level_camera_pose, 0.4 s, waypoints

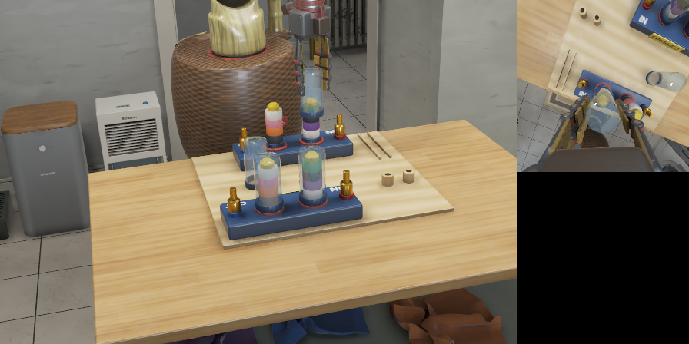R 92 576 1652, -1 100 0, -77 -1 -63, 53. Base. Camera 769, -2 44 90, 100 6 0
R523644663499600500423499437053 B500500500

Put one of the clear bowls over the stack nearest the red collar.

R523656663499600499423499437050
